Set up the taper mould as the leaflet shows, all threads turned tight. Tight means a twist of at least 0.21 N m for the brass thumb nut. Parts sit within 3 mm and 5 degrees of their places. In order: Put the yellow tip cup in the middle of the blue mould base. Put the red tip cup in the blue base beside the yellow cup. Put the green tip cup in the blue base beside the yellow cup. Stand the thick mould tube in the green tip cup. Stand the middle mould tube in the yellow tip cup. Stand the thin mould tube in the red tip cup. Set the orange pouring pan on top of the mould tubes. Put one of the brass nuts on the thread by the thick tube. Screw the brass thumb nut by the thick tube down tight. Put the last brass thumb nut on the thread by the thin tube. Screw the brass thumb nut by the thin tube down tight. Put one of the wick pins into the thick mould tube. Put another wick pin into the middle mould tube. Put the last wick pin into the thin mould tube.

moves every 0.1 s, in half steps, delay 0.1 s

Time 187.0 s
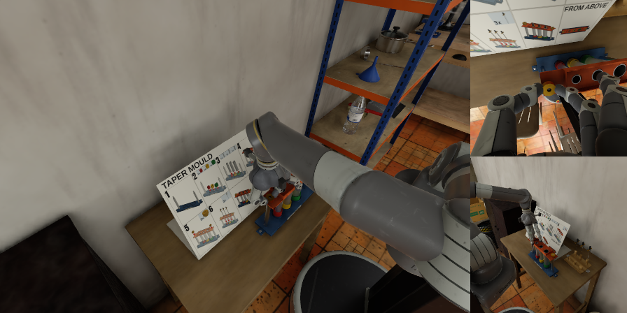C544 R525660370512599508592486538019t500478674i530597675m500521678r470594676e564571280

R504498501505608505500e472570497
R504498501506608503500
R504500499506606503500
R504500499505606505500
R502498498505608505500
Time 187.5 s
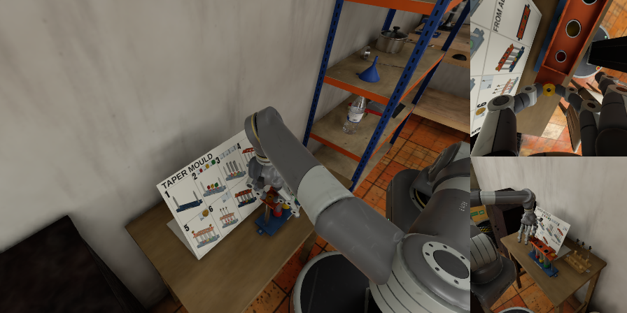C544 R525660370512599502586491449019t500478674i530595676m500520678r470595676e559586279

R502500498503608505500
R502500500503600507500
R502498500503562505500
hold
hold
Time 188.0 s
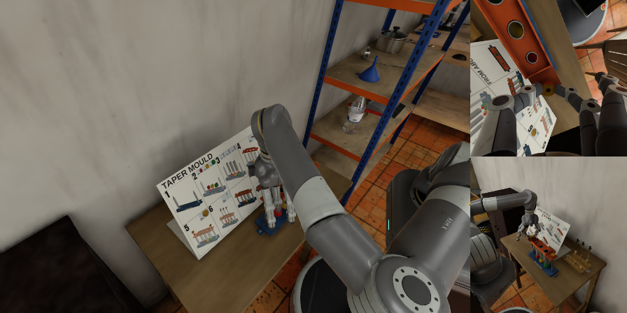C544 R525660370507600498524497403019t500477675i530595676m500519677r470595676e556602280

hold
Rt500513495m500479491
R500496500t500499500m500499500
R500494500498494498500t500499500m500501500
R500494500498482498500t500498500m500502500
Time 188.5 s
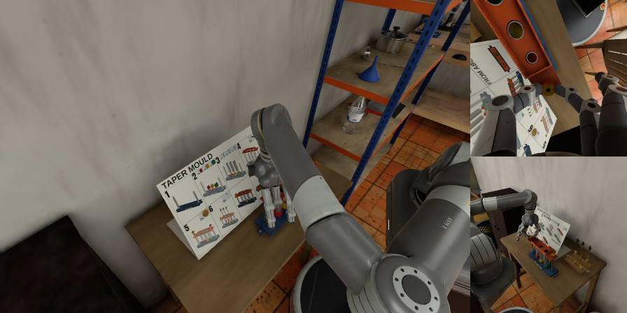C544 R525659370508600498526496404023t500475675i530595676m500521678r470595676e555600280

R500496500496448497500t500497500m500503500
R500498498495412495500m500503500
R500498498495396495500
R498498500495394495500e517442495
R498498498495394495500i500504498m500502500r500504498
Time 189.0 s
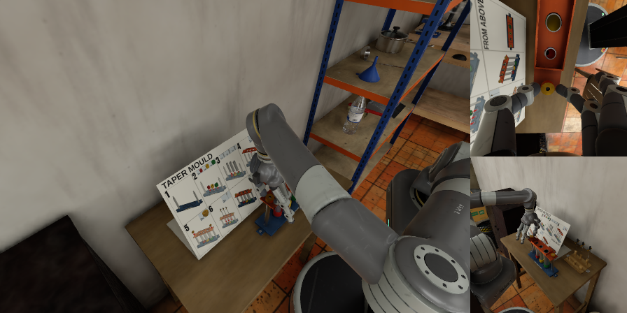C544 R525659370512599501586490450030t500472675i530595676m500525678r470595676e558586280

R500500498495394495500i500515492m500502500r500515492
R500500498495394495500t500499500i500520488m500502500r500520489
R500500500495394493500i500519488r500519488
R500498500495394493500i500515489m500501500r500514490
R502498498495394495500i500510493r500510492e531438507
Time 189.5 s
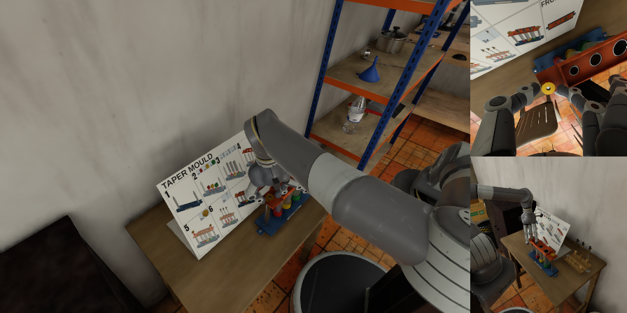C544 R525659370513599509587484548033t500471675i530618662m500527678r470617663e565567281

R504500499495394495500i500506495
R502500498495394495500r500504497
R500498500495394495500
R502498500495394495500i500501499r500501499
R502498500495396495500t500499500e529428547
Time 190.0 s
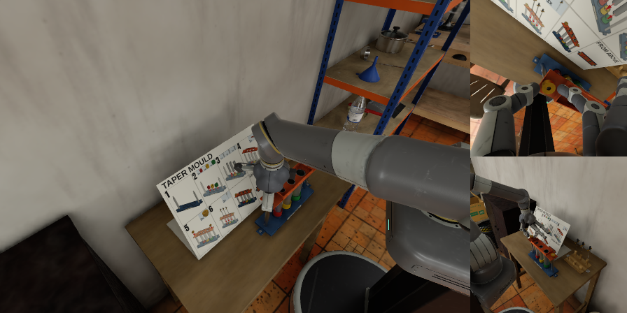C544 R525659370506599513503487599033t500471675i530624657m500527678r470624657e574547289

R502500500495396495500
R502500500495394493500
R502498500495394493500
R502498502493394495500e524442579
R502500502493394495500
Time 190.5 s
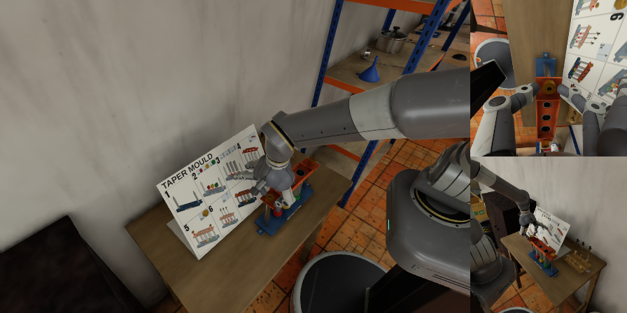C544 R525659370499600510417494555034t500470676i530625657m500527678r470624657e581529308

R502500502495394495500
R500498502495396495500
R500498502493396493500e508478564
R500500502493394493500
R500502500495394495500
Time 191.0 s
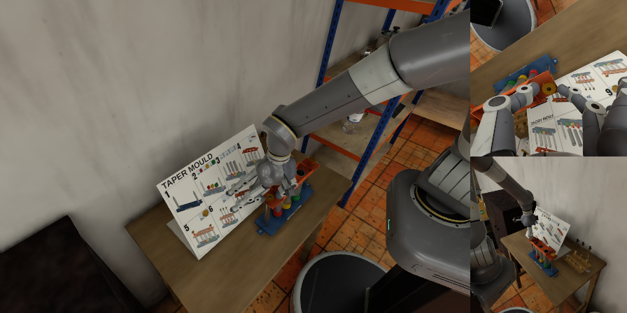C544 R525659370498600503405499467034t500470676i530625657m500527678r470624657e584521325

R500502502495402495500e498494538
R500500502496440497500
R498502500498480498500
hold
hold
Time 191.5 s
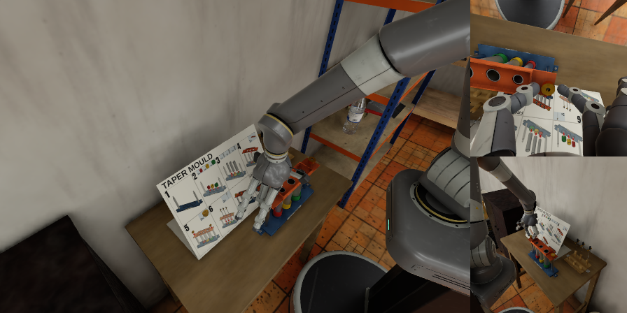C544 R525659370501600499439500421033t500471675i530625657m500527678r470624657e584520333

R502502502t500503501m500496500
R502504502t500504501m500495500
Rm500495500
Rt500505500m500495500
Rt500505500m500499500
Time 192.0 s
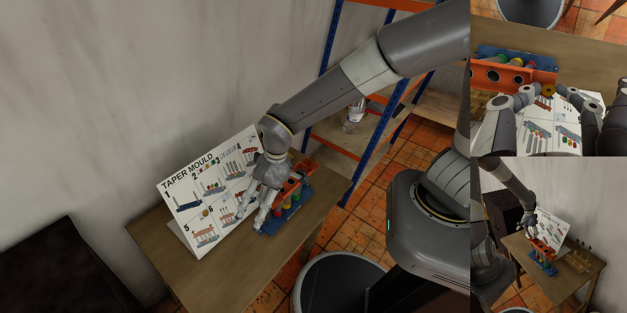C544 R525660370501600499439500421026t500474676i530625657m500523678r470624657e583520333

R500500500500508502500t500501499m500498499
R500500498501546504500t500510496i500496503m500483493r500497503
R500500498505586505500t500520491i500493506m500468485r500493506
R500500498507604505500t500527488i500492506m500459479r500493506e497512447
R500500498505606505500i500492506r500492506
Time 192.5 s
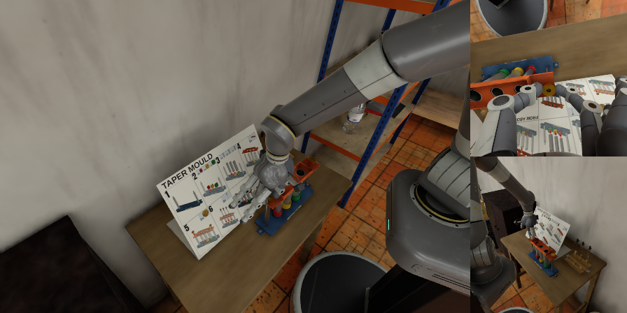C544 R525660370498600503407499464020t500477675i530619662m500521677r470619662e583521327

R502498498505606505500t500525489i500492506m500461480r500492506e493522434
R502498500507608505500i500492505r500492506
R500500498507606505500i500492505r500492505
R500500500507606507500i500492505r500492505e481546418
R500498500507606507500i500492505m500460479r500492505
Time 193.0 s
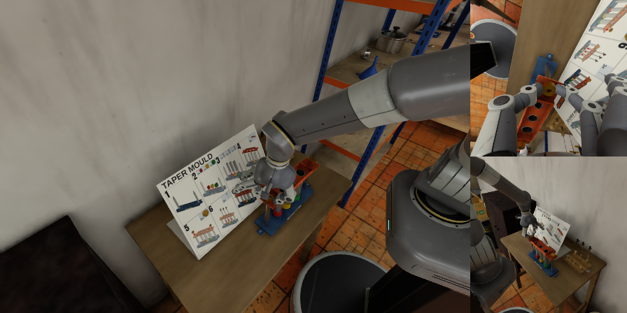C544 R525660370499600510421493561019t500478675i530607670m500521678r470607670e580530307

R500498500507606505500i500492504r500492504
R500498500505606505500i500492504e472574424
R500498500507606507500i500493503r500496502
R502498500507606505500r500495502
R502498502507608505500
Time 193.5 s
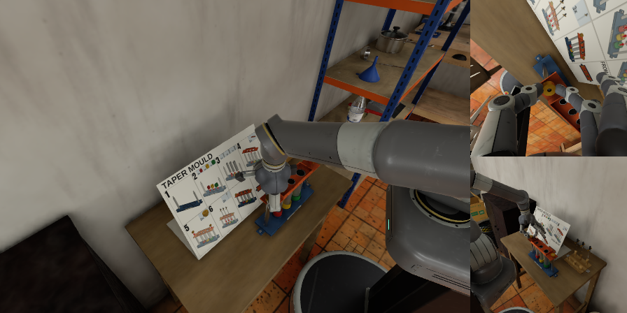C544 R525660370506599513511486599019t500479674i530595675m500522678r470598675e572550288

R502500502507608505500
R502498502507606505500
R504498503505606505500e469576479
R504500503505608505500t500522490m500459477
R504500501505606505500
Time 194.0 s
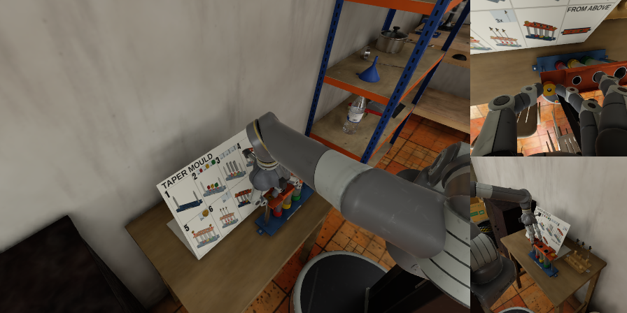C544 R524660370512599508590486541019t500479674i530595676m500521678r470595676e564570280

R504498501505606505500
R504498501506608503500
R504498501506608503500
R504500501505606505500
R504498501505606505500e481568503
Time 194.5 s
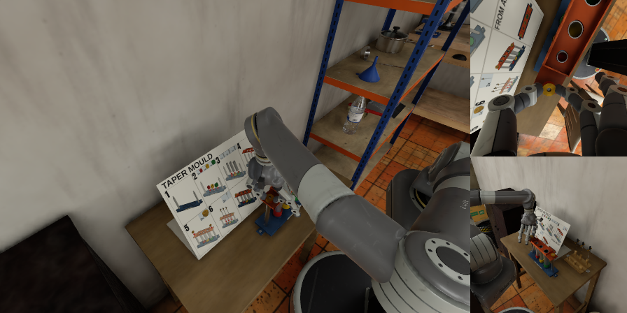C544 R525660371511599502582491444019t500478675i530595676m500520678r470595676e558588279

R504498501503608505500
R502498500503600505500
R502498498502560502500
R502498498502520502500
R502498500500502500500t500525489m500462479
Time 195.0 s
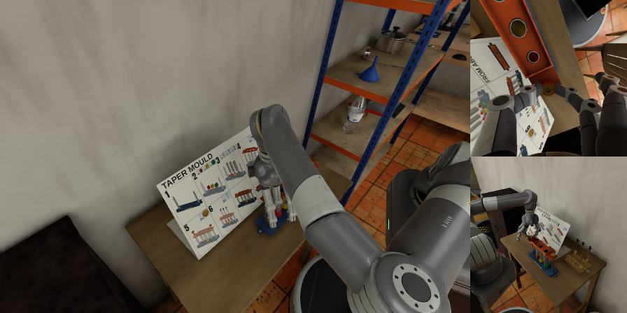C544 R525660370507600498528496404019t500477675i530595676m500520677r470595676e556601280

hold
hold
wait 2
Rt500513496m500479492
R500496500t500499500m500499500
R500494500500494500500t500499500m500501500
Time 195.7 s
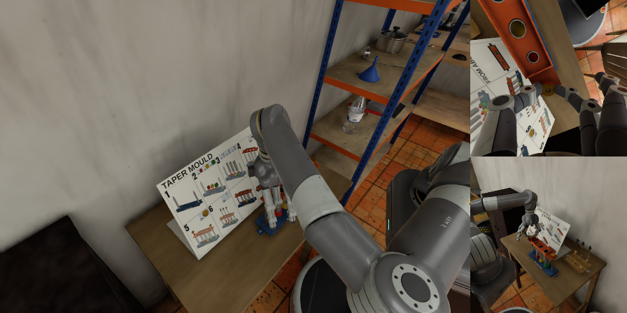C544 R525660370508600498528496404020t500477675i530595676m500520678r470595676e555600280

R500494500500482500500t500498500m500502500
R500496500496448497500t500497499m500503499
R500498498495412495500i500502499m500504499r500502499
R500498500495396495500t500497500
R500498498495392493500m500502500
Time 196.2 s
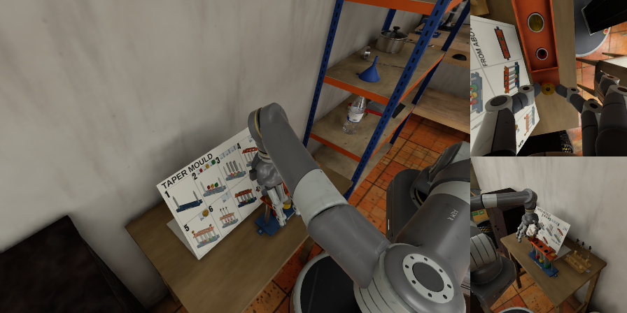C544 R525659370511599499570492429029t500473675i530595675m500525677r470595676e557588280

R500498498495392493500t500499500i500506497r500506497
R500500498495394495500i500517491m500501501r500517491
R500500498495394495500t500499501i500517490r500520488
R500498498495394495500i500515491m500501501r500518488e526444500
R500498498495394495500i500512492r500512491
